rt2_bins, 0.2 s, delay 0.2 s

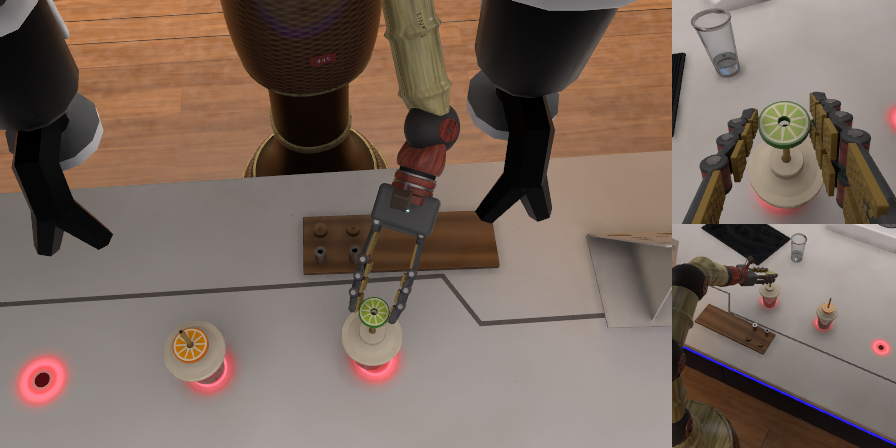R 841 -80 1144, 69 -50 -52, -59 -80 -1, 47. Camera 1152 -216 2049, -45 11 -89, 27 96 -2

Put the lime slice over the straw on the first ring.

0 128 128 115 128 128 128 165
